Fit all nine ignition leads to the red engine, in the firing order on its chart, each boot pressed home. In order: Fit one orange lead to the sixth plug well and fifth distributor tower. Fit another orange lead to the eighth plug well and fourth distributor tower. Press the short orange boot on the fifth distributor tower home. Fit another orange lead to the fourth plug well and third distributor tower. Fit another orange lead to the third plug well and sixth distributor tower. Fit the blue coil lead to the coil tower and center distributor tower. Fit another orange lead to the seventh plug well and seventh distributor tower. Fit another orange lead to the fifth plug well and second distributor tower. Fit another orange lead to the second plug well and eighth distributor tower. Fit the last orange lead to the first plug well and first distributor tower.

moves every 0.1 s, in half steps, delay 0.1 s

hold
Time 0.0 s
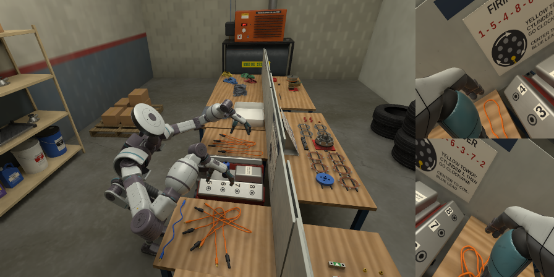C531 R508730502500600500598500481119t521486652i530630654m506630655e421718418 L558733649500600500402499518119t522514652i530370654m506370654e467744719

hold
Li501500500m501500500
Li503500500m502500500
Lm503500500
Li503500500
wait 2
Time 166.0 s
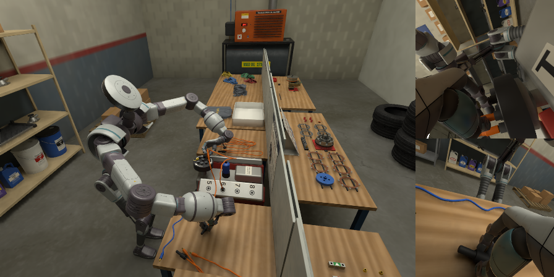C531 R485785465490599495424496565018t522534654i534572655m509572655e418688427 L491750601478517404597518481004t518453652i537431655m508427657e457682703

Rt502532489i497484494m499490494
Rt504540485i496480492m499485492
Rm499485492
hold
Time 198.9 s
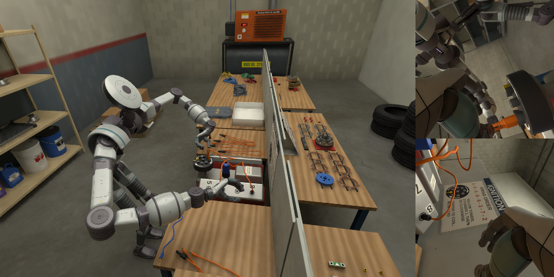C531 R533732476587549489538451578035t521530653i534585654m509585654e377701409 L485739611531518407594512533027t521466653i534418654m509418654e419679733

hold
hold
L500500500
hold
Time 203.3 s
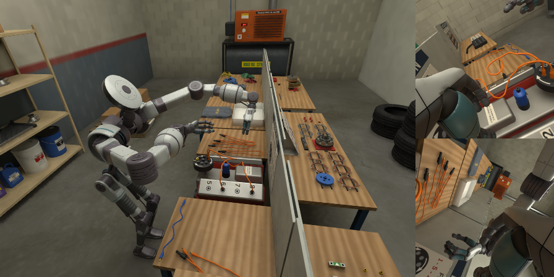C531 R498681576598516507493500600045t521525653i534591654m509591654e424649436 L563711617489599497517505598045t521475653i534409654m509410654e472647672

L502500496
R500498498 L502502496
hold
hold
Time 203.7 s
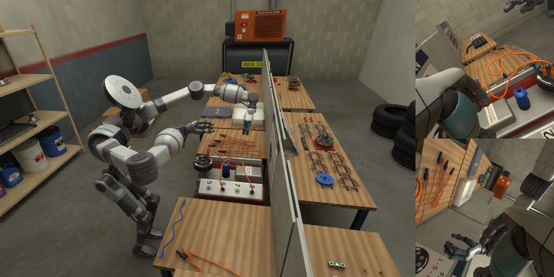C531 R498681576598516507493500600045t521525653i534591654m509591654e424649436 L563711616489599497517505598045t521475653i534409654m509410654e473648671

hold
B499501500
B496505500
B492511500
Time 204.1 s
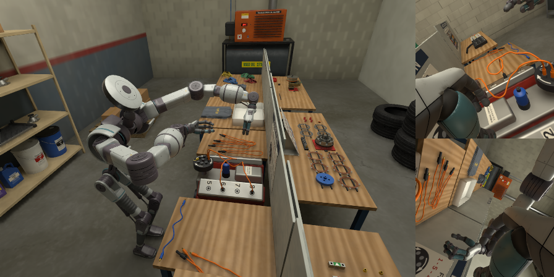C531 R498681576598516507493500600045t521525653i534591654m509591654e424649437 L563712617489599497517505598045t521475653i534409654m509410654e472648672

L498498504 B488517500
B484523500
B480528500
B477532500
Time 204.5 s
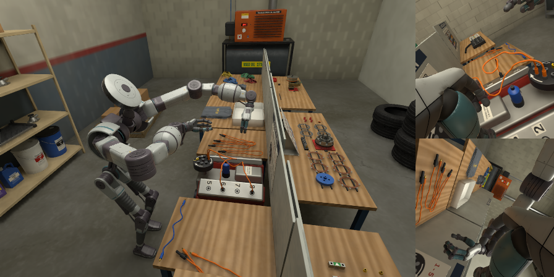C531 R493681586598516507493500600045t521525653i534591654m509591654e419649447 L559711627489599497517505598045t521475653i534409654m509410654e468647682

B476534500
B475536500
B474536500
B474536500
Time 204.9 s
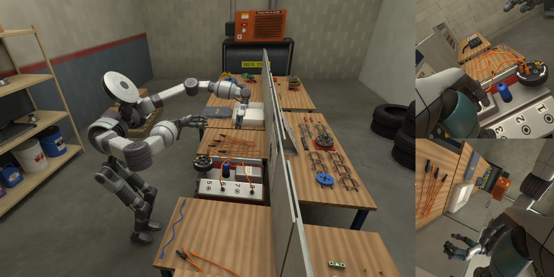C531 R485681603598516507493500600045t521525653i534591654m509591654e412649463 L551711644489599497517505598045t521475653i534409654m509410654e460648699

B476534500
B478531500
B480527500
B483523500
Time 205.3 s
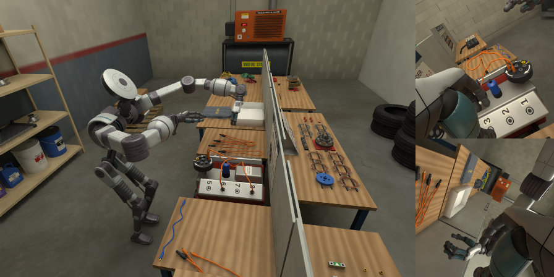C531 R478681619598516507493500600045t521525653i534591654m509591654e405649478 L544711659489599497517505598045t521475653i534409654m509410654e453648714

B488518500
B492512500
L504502496502500500500
hold
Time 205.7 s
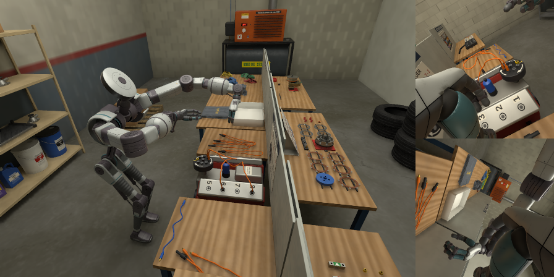C531 R475681625598516507493500600045t521525653i534591654m509591654e402649485 L541711666489599497517505598045t521475653i534409654m509410654e450648720

L502500494
hold
hold
hold
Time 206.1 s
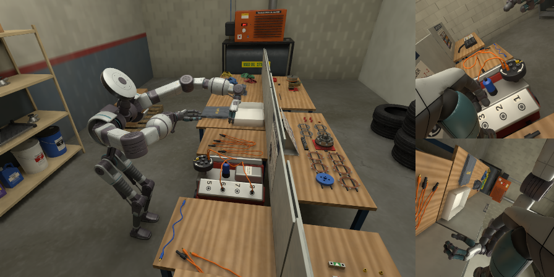C531 R476681624598516507493500600045t521525653i534591654m509591654e402649484 L541711664489599498517504598045t521475653i534409654m509410654e451647719

hold
hold
hold
hold
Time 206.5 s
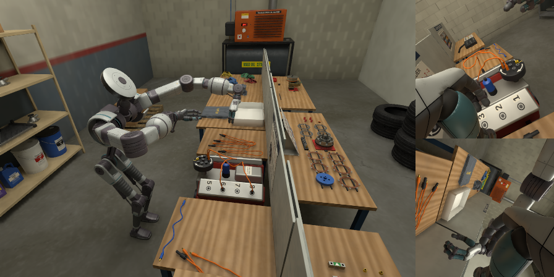C531 R476681624598516507493500600045t521525653i534591654m509591654e402649484 L541711665489599498517504598045t521475653i534409654m509410654e450647719

R500500500
L500512500t500497500i500501500m500502500
L498540496t500495500i500504500m500505500
L498570492m500504500
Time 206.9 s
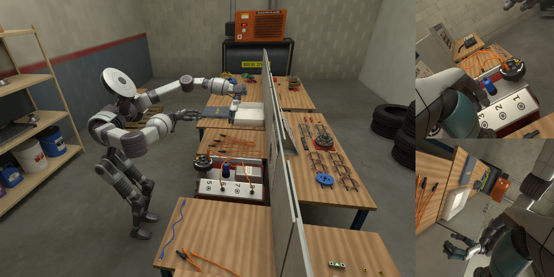C531 R476681624598516507493500600045t521525653i534591654m509591654e402649484 L541715664489599498517504598041t521473653i534411654m509412654e451649720

L500594490i500504500
L500604488t501493499m500503499
L496608488t500501500i500499500m500500501
L496606488t500497500i500501500m500502500e510546492
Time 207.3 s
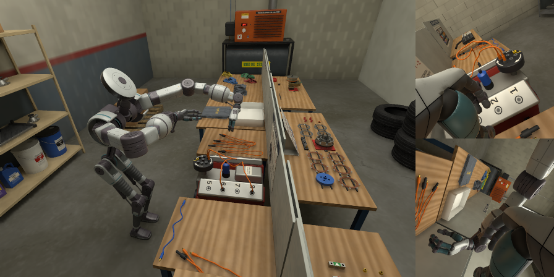C531 R476681624598516507493500600045t521525653i534591654m509591654e402649484 L541736662489599498517504598032t522467652i534414654m509415654e453659719

L496606488t501486497i499508499m500507498e508544488
L498606490t500501501i500501501m500499500
L500604492m500497501
L500602494
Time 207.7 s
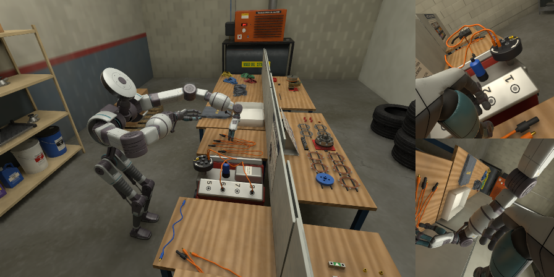C531 R476681624598516507493500600045t521525653i534591654m509591654e402649484 L540758660489599498517504598029t522466653i533416655m509416654e455670716

L500584496i500498500
L500560500
L500528502
L498506500
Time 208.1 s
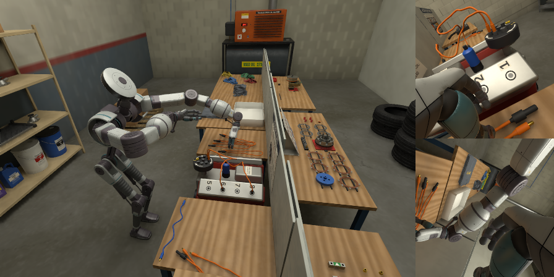C531 R476681624598516507493500600045t521525653i534591654m509591654e402649484 L540772660489599498517504598035t521469654i533414655m509414655e456678713

hold
L500498500500498500500
hold
hold
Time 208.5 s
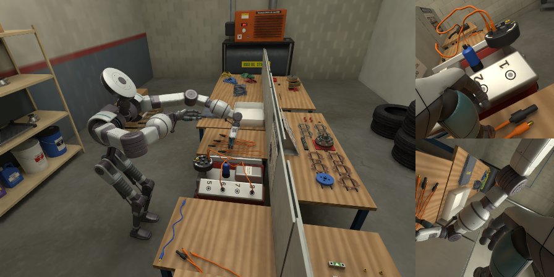C531 R476681624598516507493500600045t521525653i534591654m509591654e402649484 L540771659489599498516504599035t521469654i533414655m509414655e456678714

hold
hold
L498498502
hold
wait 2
